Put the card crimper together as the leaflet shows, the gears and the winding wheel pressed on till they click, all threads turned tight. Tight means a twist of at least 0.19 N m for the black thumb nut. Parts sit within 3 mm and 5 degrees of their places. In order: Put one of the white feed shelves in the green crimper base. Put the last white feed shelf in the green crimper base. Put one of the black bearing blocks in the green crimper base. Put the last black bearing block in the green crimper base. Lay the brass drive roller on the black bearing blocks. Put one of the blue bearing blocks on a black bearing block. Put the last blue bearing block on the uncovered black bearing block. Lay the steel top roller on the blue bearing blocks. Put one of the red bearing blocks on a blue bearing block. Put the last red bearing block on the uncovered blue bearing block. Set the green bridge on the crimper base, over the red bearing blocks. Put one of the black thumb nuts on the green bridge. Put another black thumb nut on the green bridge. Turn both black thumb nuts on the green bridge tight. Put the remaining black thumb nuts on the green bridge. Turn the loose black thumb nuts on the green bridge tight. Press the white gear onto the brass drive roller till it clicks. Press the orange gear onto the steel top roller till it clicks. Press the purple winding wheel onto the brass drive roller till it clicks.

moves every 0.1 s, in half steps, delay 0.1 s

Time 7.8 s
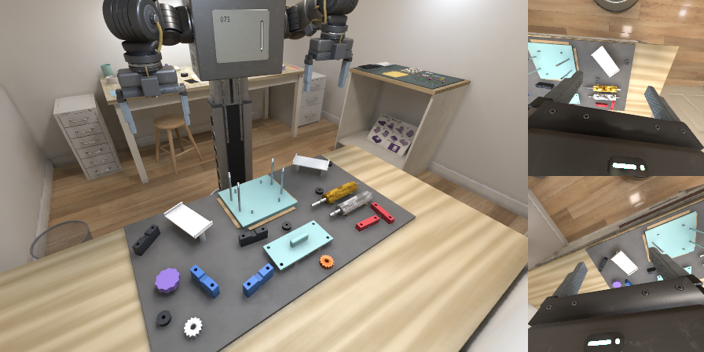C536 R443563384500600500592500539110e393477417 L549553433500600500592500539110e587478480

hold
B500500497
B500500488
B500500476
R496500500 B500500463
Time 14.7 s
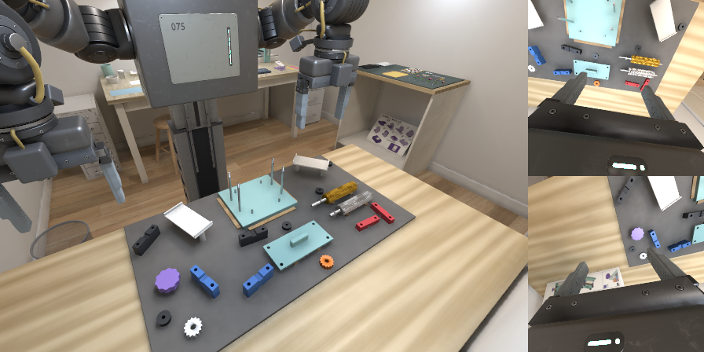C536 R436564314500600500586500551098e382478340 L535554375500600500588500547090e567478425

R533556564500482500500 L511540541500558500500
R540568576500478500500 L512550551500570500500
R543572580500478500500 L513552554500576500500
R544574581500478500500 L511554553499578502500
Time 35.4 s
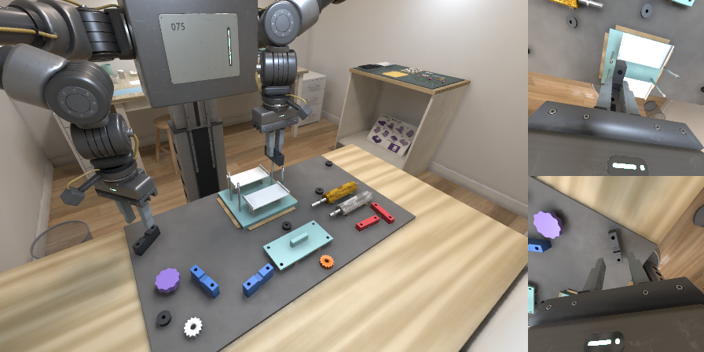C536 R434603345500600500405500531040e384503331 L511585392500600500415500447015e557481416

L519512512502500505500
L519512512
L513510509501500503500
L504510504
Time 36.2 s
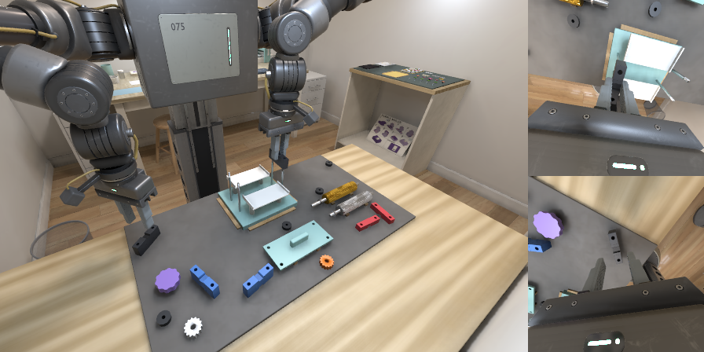C536 R434603345500600500405500531040e383503331 L514589394497600501415498447015e562485417

L503514499
L502514501
L502514501
L502514501e498508495
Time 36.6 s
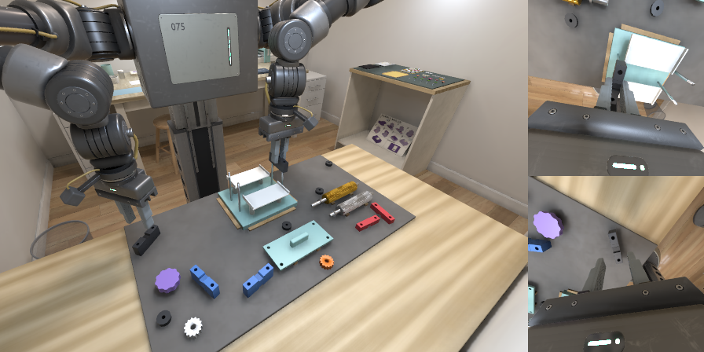C536 R434603345500600500405500531040e383503331 L514592394497600501415498447015e563488416

L502510501e496502496
hold
hold
hold
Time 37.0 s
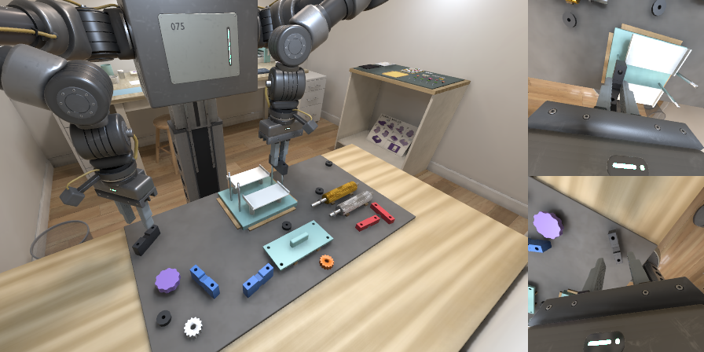C536 R434603345500600500405500531040e383503331 L514594394496600501416498447015e562489416

L502512501498502495500
R500502500 L500528500497502492500
R500514500 L499556502499500493500
R501530498499498502500 L502574501500500496500
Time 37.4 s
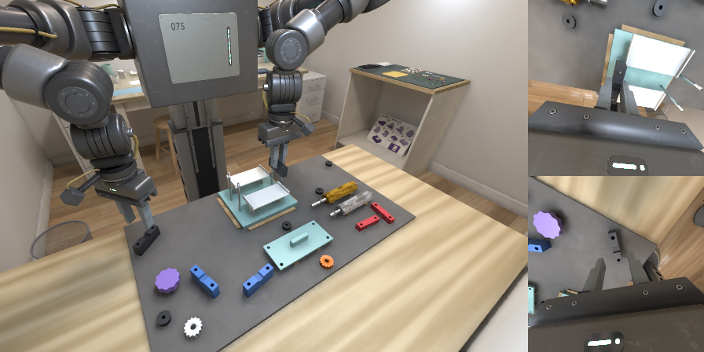C536 R434604345500600500405500531040e384503331 L514597394500600500415500447015e561490414

R501550498 L502578501
R503560499 L502566501
R499554502 L502546501e493536487
R499536502498500499500 L502528501e495520493
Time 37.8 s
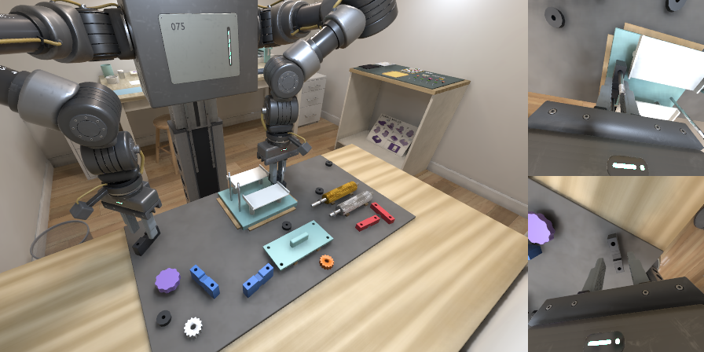C536 R434614345499600500405499530040e386511329 L514611394500600500415501447015e559503409

R500518500 L502516501e496510496
R502510501500500500460 L502510501500500500511
R502504501500500500500
hold
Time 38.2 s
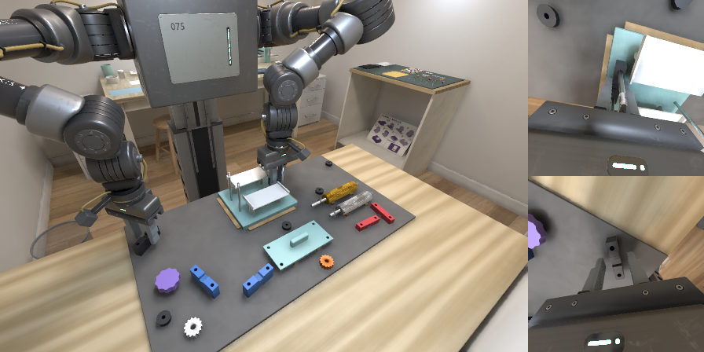C536 R434617345499600500405499530033e387513329 L514613394501600500415501447016e559504409

hold
hold
L497498501
R500496500 L497496501
R502482501 L500484500
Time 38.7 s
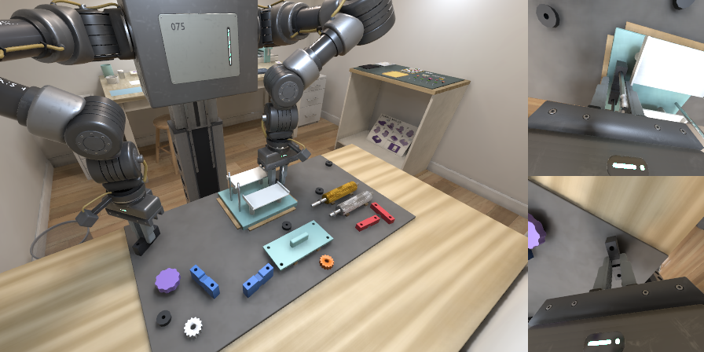C536 R434617345499600500405500530015e387513329 L514613394501600500415501447026e559504408

R509466505500496500500 L500466500
R531446518500486500500 L500436500
R554436534500474500500 L502412501500498500500
R577436548500464500500e589446505 L512396499500488500500e511410537
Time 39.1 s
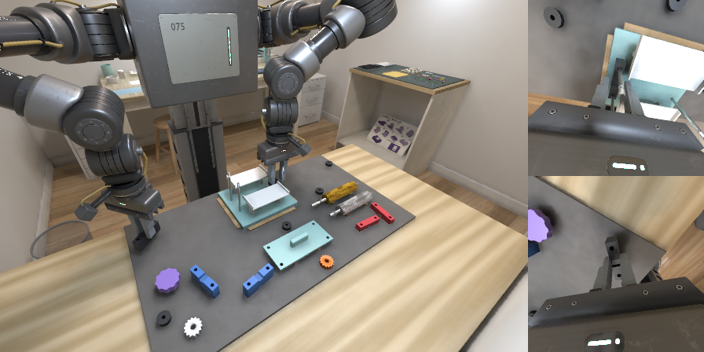C536 R436612346500600500404500527015e388510329 L514608394501600500415501447026e559500410

R587444553500460500500e603450509 L525398499500476500500
R593450556502458501500e609456515 L543422495500456500500
R593450556502458501500e605460519 L558452491500440500514
R594450554500456500500e603458527 L566482489500430500500
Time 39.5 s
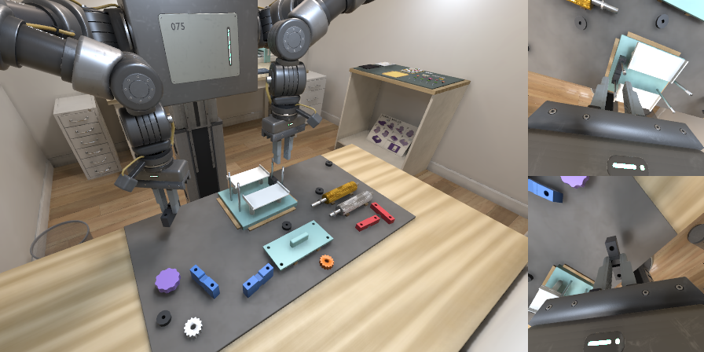C536 R453599357499600500400499500015e410498332 L520588393501600500427501432026e564483420

R594450554500456500500e599456534 L569498488500428500500
R593452556500458500500 L568510490500428500500
R593452556500458500500 L568518490500426500500
R591460555500458500500 L568526490500426500500
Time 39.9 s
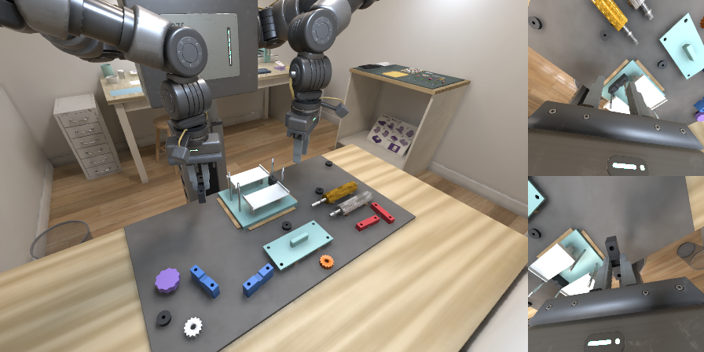C536 R471590367499600499404499472015e429491339 L532588391500600500466500406040e572486426

R586472552500460500500 L569534488500426500500
R570484542501466498500 L569544488498428499500
R552492531501476498500 L569550488498428499500e530544515
R526498515 L564552488500432500500e529544514
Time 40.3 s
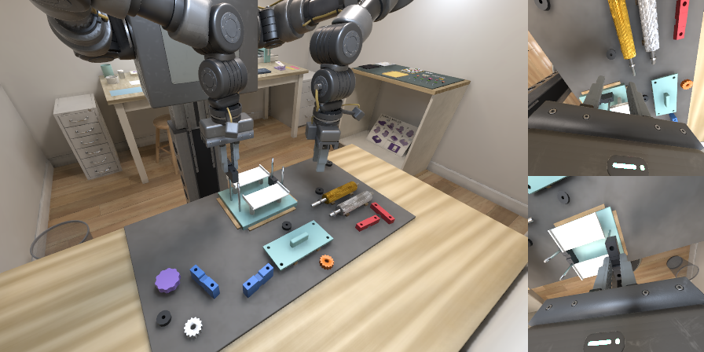C536 R485585376499600499413499451015e440488345 L544594389500600500508500400040e578492429

R510500507500496500500 L560548488500436500500e523542512
L545538491500450500500e518534509
L530526495498466499500
L514512498498484499500
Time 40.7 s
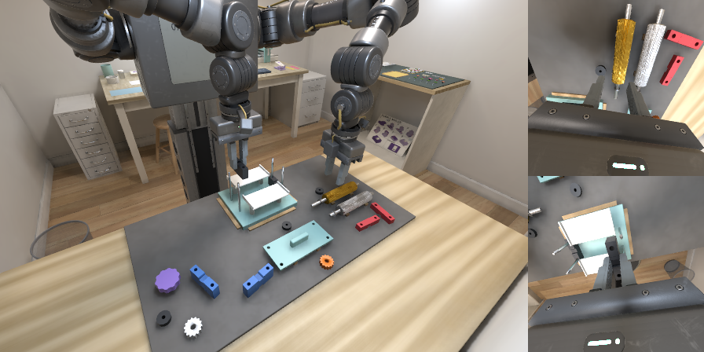C536 R488585378499600499416499446015e443488347 L555603387500600500547501412040e582500431

L504504500
hold
L498500499500500500500
hold
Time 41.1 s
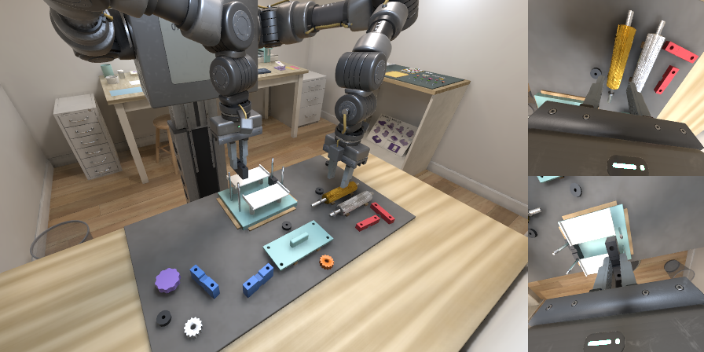C536 R488585378500600499415499447015e443488347 L557604387500600500553500415040e583501431

R496500496503498499500
R489504490505498498500
R482506486508498497500
R479510487508500497500e468506479
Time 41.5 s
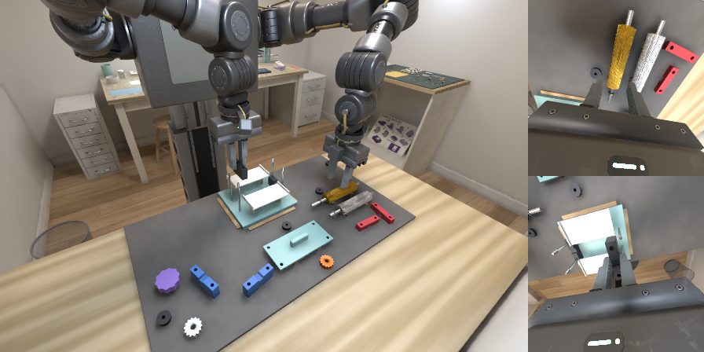C536 R488585377500600501416500446015e442489346 L557605387500600500554500416040e583501431

R485510490506500496500
R491510495
R498510499
R500512500
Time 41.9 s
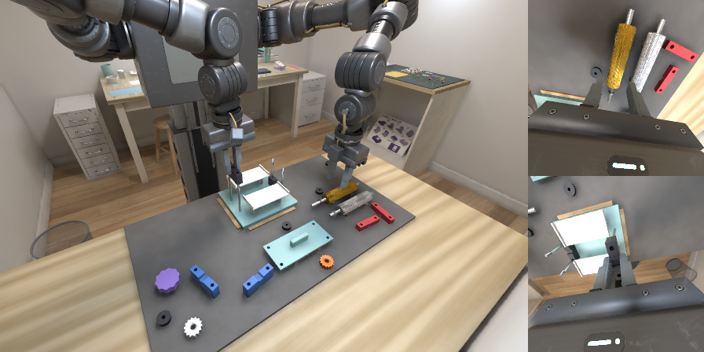C536 R485587375502600505416504446015e437491342 L557605387500600500553500416040e583501431

R500514500
R498516499
R499516497
R499514497
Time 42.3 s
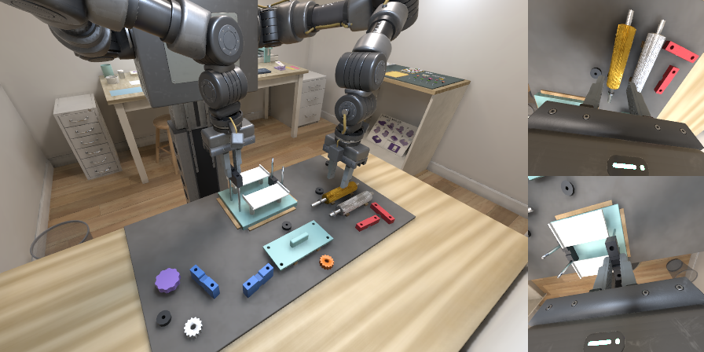C536 R485590375502600505416504446015e437492342 L557605387500600500553500415040e583501431

R499514497
R499516497 L500500500
R499514497
hold
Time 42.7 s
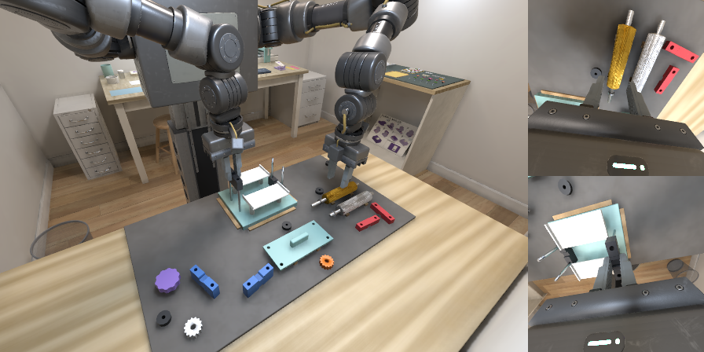C536 R485592375502600505416504446015e438495341 L557605387500600500553500415040e583501431

hold
hold
R499512497495500502500 L499516497
R498528499492500503500 L497532496
R498556499492500503500 L497552496
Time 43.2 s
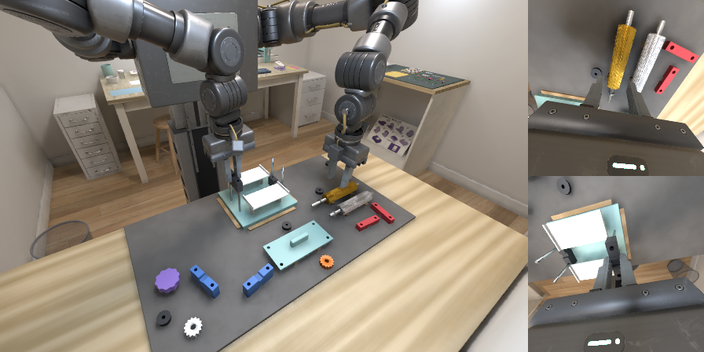C536 R485594375502600503416503446015e440496342 L557606387500600500554500416040e583503430

R498574499 L499560497501502498500
R498578499 L499554497
R498566499 L498538499
R498548499 L500520500500500500500
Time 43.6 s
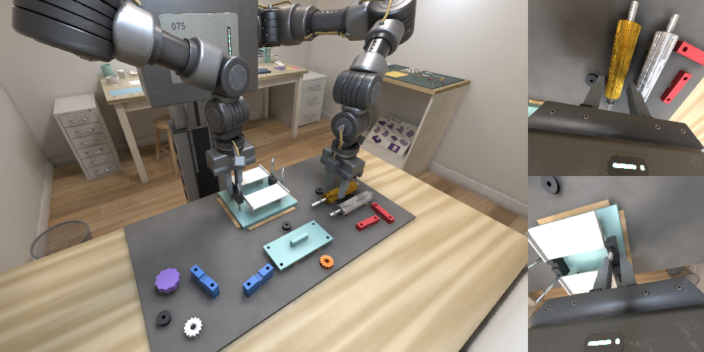C536 R485606375501600501416501446015e443505342 L556615386500600500553500415040e582509428

R498530499 L499512502
R498518499
R498510499499498502511 L498502499500500500460
hold
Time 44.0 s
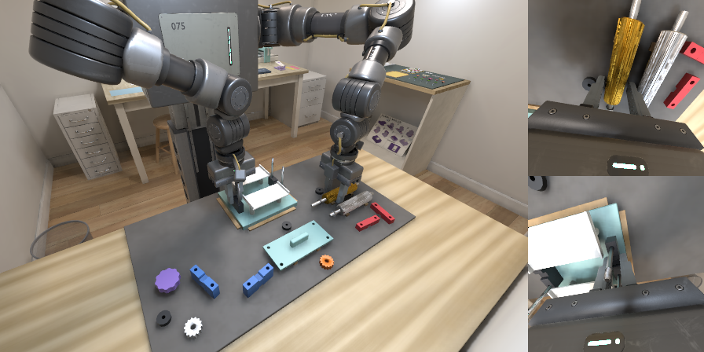C536 R485613375501600501416501446015e444511341 L557618386500600500553500415040e582512428

hold
R502500501
R502496501
R502482501e499480502
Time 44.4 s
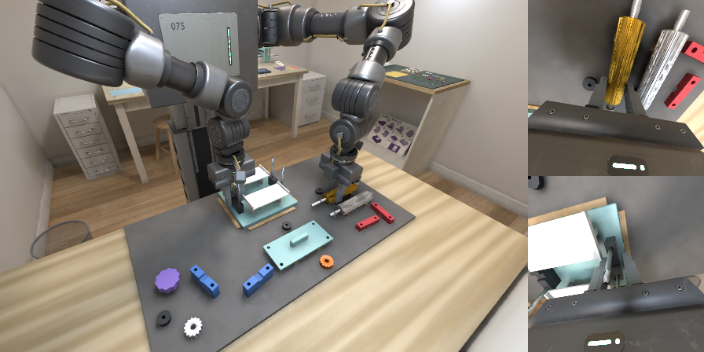C536 R484613375500600501416501445026e445511342 L556618386500600500553500415031e582512428

R500462500e495462502 L501496498
R500428500e487436503 L501484498
R498402499501504498500e476422503 L501466498
R491402495503526499500 L496434500
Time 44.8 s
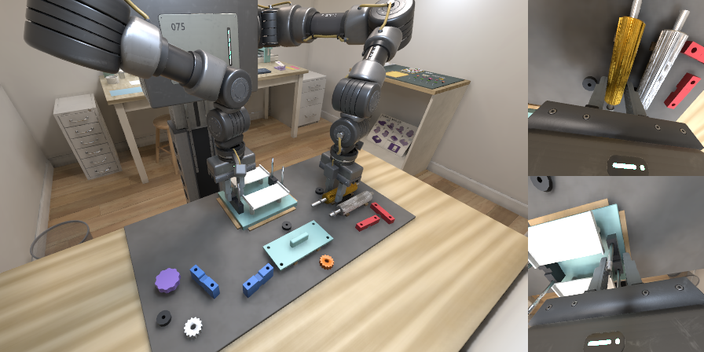C536 R485607375500600501416501445026e444505342 L556618386500600500553500415031e582511428

R482420491504550497497 L484408501500500500500e498434513
R477448488505568498500 L459398497498500504500e491428509
R476472486508574497500 L434410493497500505500e481438497
R474488485508578497500 L411432491496500507500e474458485
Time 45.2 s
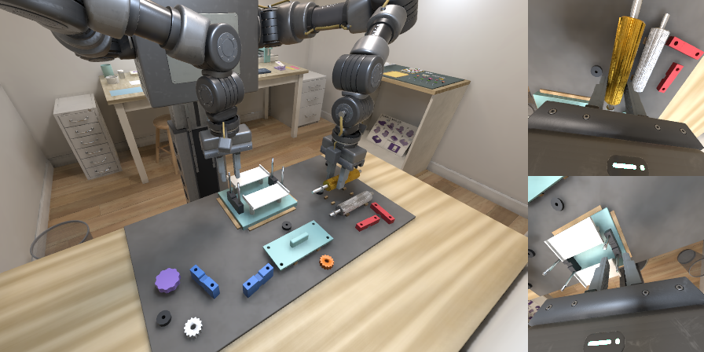C536 R482591374502600502405503469023e436494341 L554603386499600499553500415031e582501430

R475492483508580497500 L395448490495500509500e470470476
R474496485508578497500 L388460491495500511500e464482469
R474498485510578498500 L384464490493500510500e463482468
R476500486510578498500 L386464491493500510500e459484466
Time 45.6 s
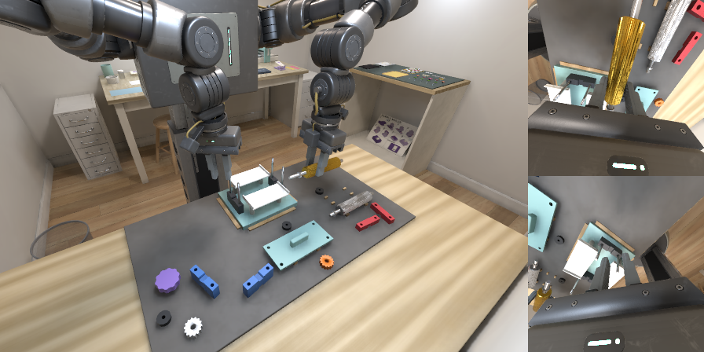C536 R478589371506600506402505519023e427495337 L536593384494600496553500415031e577495426

R476500486510580498500 L384464490495500511500e454484463
R476502486510576498500 L386462490495500511500e452486462
R478506486509572500500 L386466490495500511500e447486462
R483506489509556500500 L388486491493500510500e447500458
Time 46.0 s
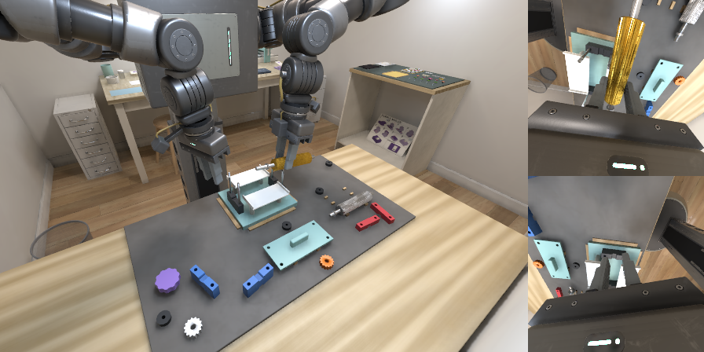C536 R473589368511599508424503565023e417497333 L514586382487599492553500415031e569492420

R488504494506540501500 L396512492494500508500e443516453
R495500497504520500500 L426550496496500507500e457544456
L461578498e475564465
L491576500e493562478
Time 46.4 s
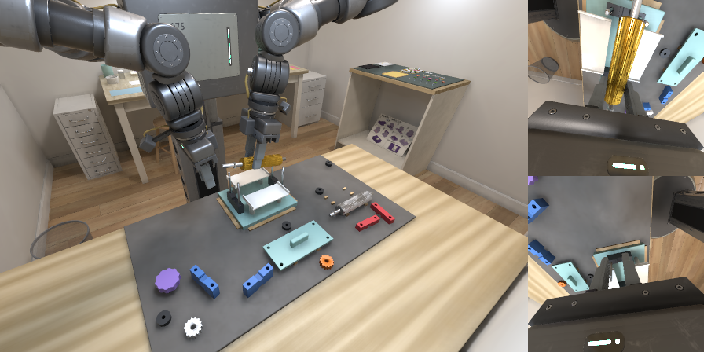C536 R470590366513599509446500584023e412499332 L495588381482598489553500415031e559495411

L500556500e497546487
R502500501 L501526503e496522494
Le501510498
L499498502
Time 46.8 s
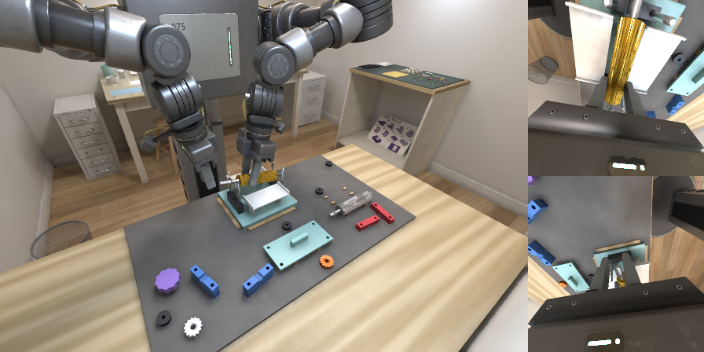C536 R471590366513599509446499584023e412499332 L494600380481597489553501415031e558504408

hold
R500500500
hold
R501500503 L502498501
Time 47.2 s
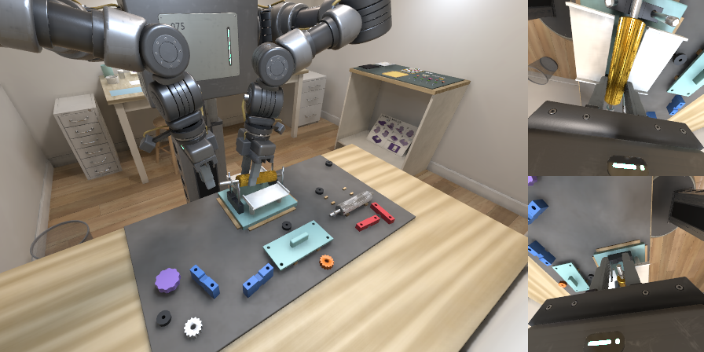C536 R471590366513599509446499584023e412499332 L494600381481598489553500415031e558505408

R510504507 L499506502
R521510515 L499516502
R537520523498502499500 L502524501501500498500
R545528530 L502522501
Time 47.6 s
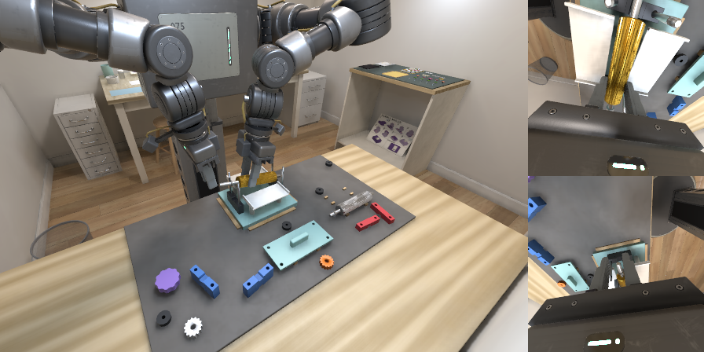C536 R472591367513599509446500584023e414500332 L493601381481598489553500415031e558506408

R537536525 L502516501e497508496
R520540514 L499508502e495500497
R506536505
R502528501500500500500
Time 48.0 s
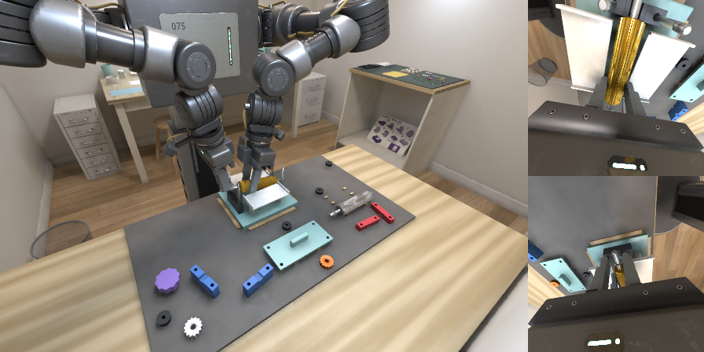C536 R479597371513599508447500585023e424505333 L494605381482598489553500415031e557508407

R500516500
R500510500
hold
hold
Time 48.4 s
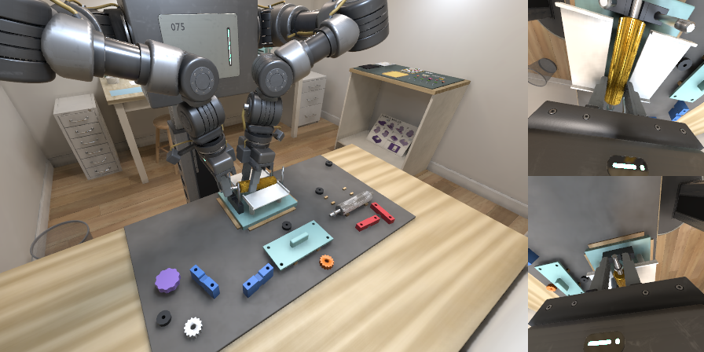C536 R479601371513599508447500585023e425508333 L494605381482598489553500415031e557508407

hold
R499500502500500500477
hold
hold
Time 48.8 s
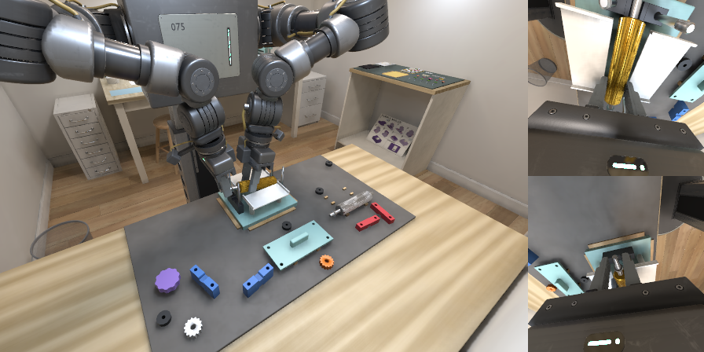C536 R479602371513599508447500585023e425508333 L494605381482598489553500415031e557508407

hold
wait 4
L500500500500500500510
L500500500500500500508
hold
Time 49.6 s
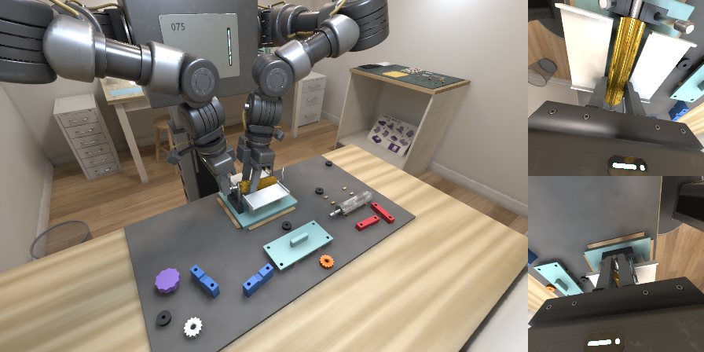C536 R479602372513599508446500584009e425508333 L494605381482598489553500415031e557508407

R500498500
hold
hold
L501492503
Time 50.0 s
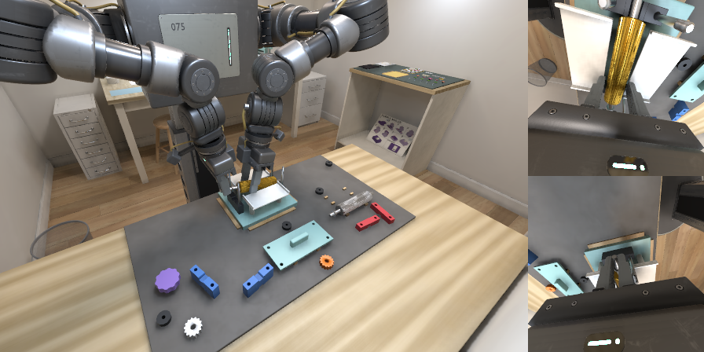C536 R479602372513599508446500584009e425508333 L494605381482598489553500415039e557508407

L504476504
L520456505
L542438506501500498500
R500502500501500498500 L570434504503498495506
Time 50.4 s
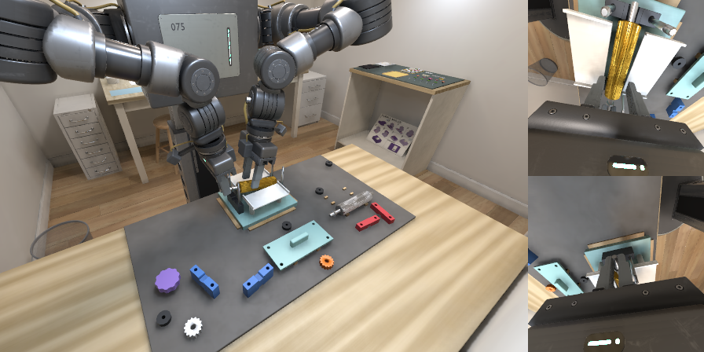C536 R479602372513599508446500584009e425508333 L496600381482598489553500415039e559505408

R498510499504500493500 L596446501504500493500
R496520498506500488500 L611464498506500492500e555458555
R496526498510500485500 L621480496506500492500e553472554
R498526499510500485500 L619496495506500492500e547482549
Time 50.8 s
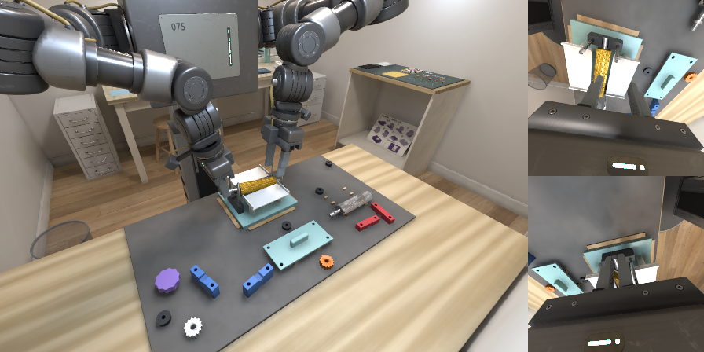C536 R479604371518598511446500584009e422511332 L514591381486599491553500415045e568496417

R498526499510500485500 L619512495505500491500
R500526500508502484500 L619524495505500491500
R500524500509502487500 L618534497505500491500
R498518499505500489500 L615538498507498490500
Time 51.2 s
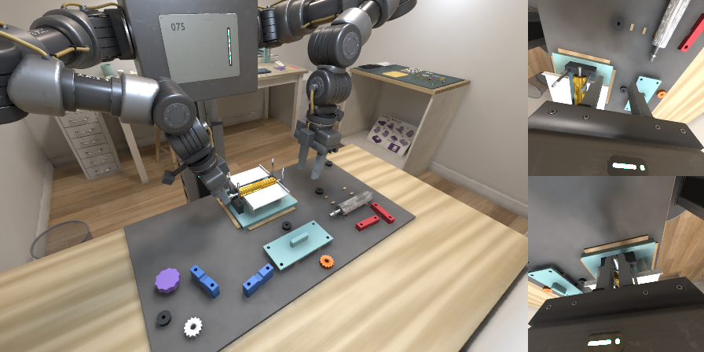C536 R479610371528594518447500585009e410521329 L538594380491599495553500415045e578496427

R498512499504500493500 L616540496505498489500
R499506502503500495511 L615540495505500491500e518520514
L611540498505500491500
L596532497504500493500e515528510
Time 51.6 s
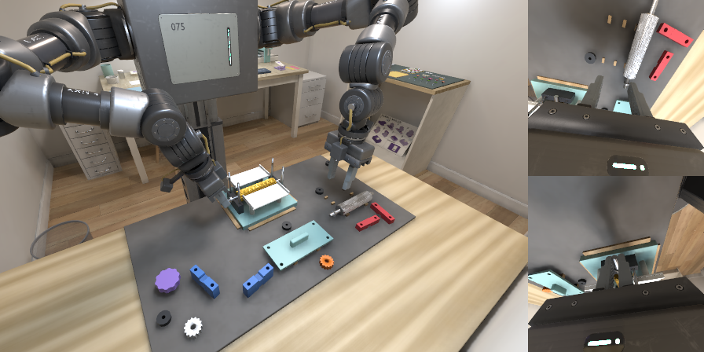C536 R479612371532593520446500584020e407524329 L560602380497600499554501416045e582500430

L571524498e515532510
R498500499 L543516499502500496500e512524508
hold
R496492498 L504500500
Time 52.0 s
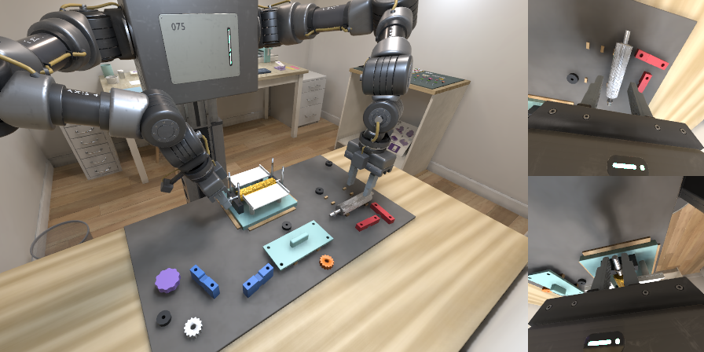C536 R479612371532593520446500584020e406524329 L570605379499600500554501416045e584505431

R491478495e492476498
R488466485497492501500
R486462470493478501500
R489470454484458501520
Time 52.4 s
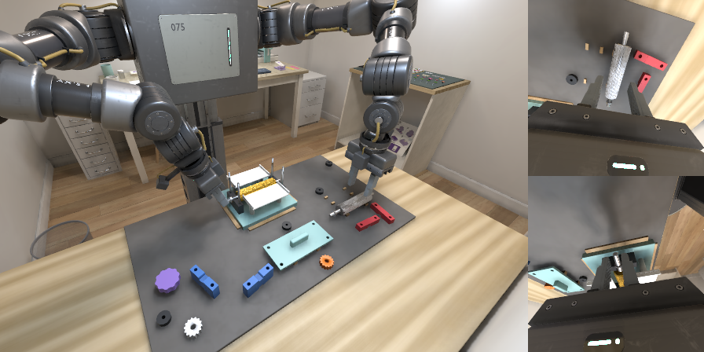C536 R477608369531593520444501583020e405521329 L570605379500600500554500416045e584505431

R493482443479444501500
R495492435477434502500
R497496431475430501500e520464505
R498498429475428501500e524464505
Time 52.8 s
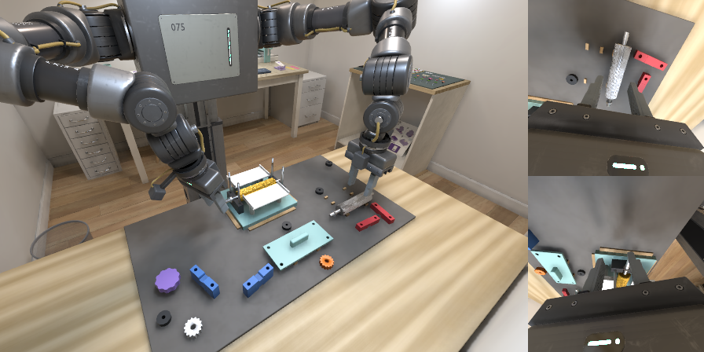C536 R476604357523596517415511551040e406513329 L570605379500600500554500416045e584505431

R497498431477428502500
R497496431479428503500
R495498430480428503500
R498496429480428503500
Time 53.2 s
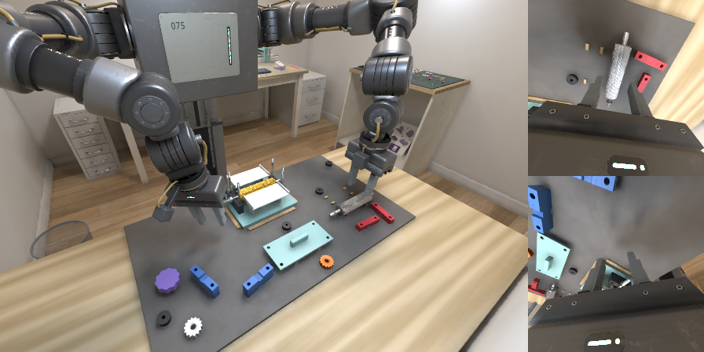C536 R475604346516598513402514512040e409508330 L570605379500600500554500416045e584505431

R496496428481426506500
R497498431483426507500e538468513
R497496431485426508500e540472514
R499496432486428506500e533488510
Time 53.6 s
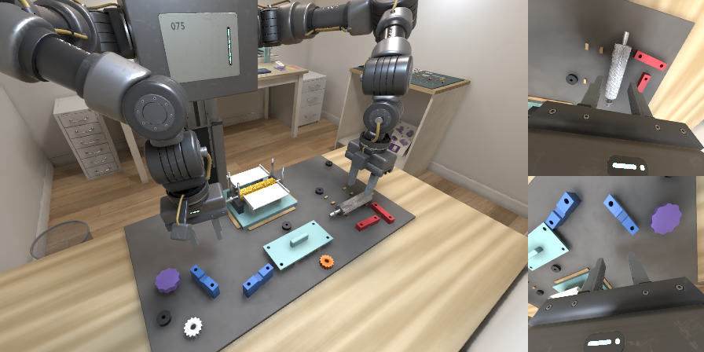C536 R475603332507599507407509464040e415503332 L570605379500600500554500416045e584505431

R498496434487430507500e528498507
R498498443487440507500e521508504
R498498456490456506500e519510503
R499498475494474504500
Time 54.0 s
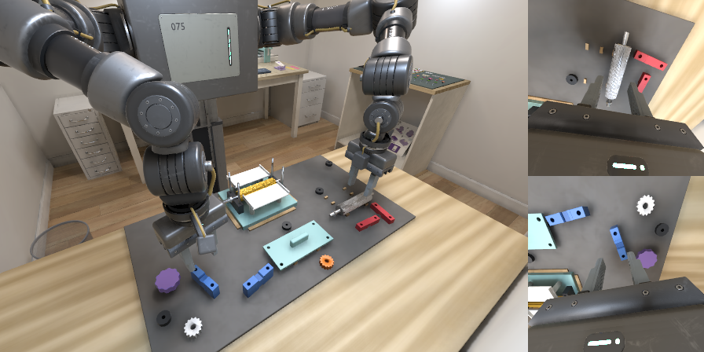C536 R474603320501600501430501428040e421502333 L570605379500600500554500416045e584505431

hold
hold
R500500500500500500500
hold
hold
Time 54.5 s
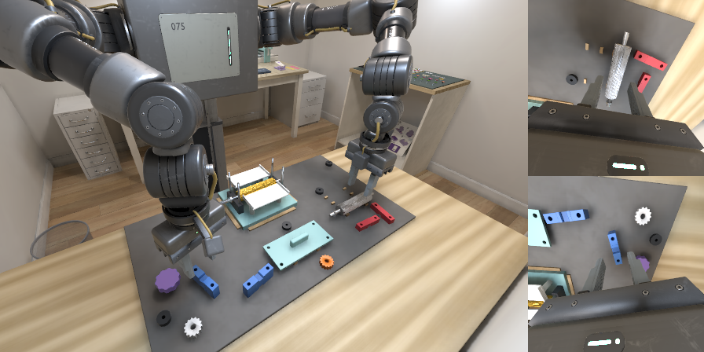C536 R474603318500600499436499423040e422503333 L570605379500600500554500416045e584505431

R501516503
R501532503
R498554504
R499562502501500498500
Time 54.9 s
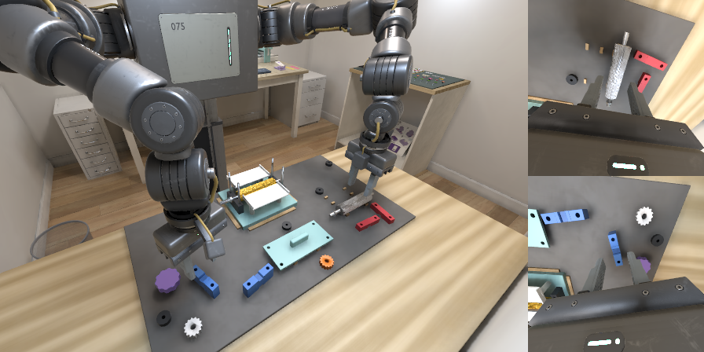C536 R474606319500600500436499423040e423506333 L570605379500600500554500416045e584505431

R499556502
R500538500
R500520500
R499510502
